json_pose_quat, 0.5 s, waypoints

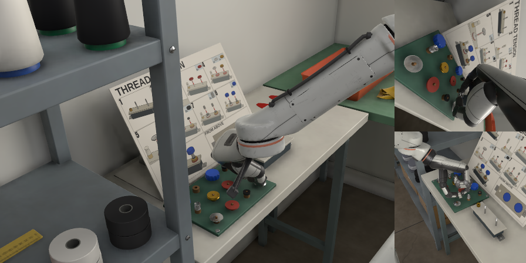R 502 116 30, -3 -56 -83, 100 -5 0, 0, tips 25 50 155, 26 81 156, 9 62 95, -14 59 85, -31 57 77. Base. Camera -41 831 656, 62 -62 -48, -72 -69 -5
{"arm": {"position": [0.502, 0.116, 0.030], "rotation": [0.202, 0.694, 0.657, -0.213], "gripper": 0.000, "thumb": [0.025, 0.050, 0.155], "index": [0.026, 0.081, 0.156], "middle": [0.009, 0.062, 0.095], "ring": [-0.014, 0.059, 0.085], "little": [-0.031, 0.057, 0.077]}, "base": [0.000, 0.000, 0.000]}

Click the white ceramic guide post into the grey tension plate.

{"arm": {"position": [0.500, 0.118, 0.019], "rotation": [0.201, 0.697, 0.654, -0.214], "thumb": [0.025, 0.052, 0.154], "index": [0.026, 0.078, 0.155], "middle": [0.009, 0.062, 0.096], "little": [-0.030, 0.057, 0.077]}}
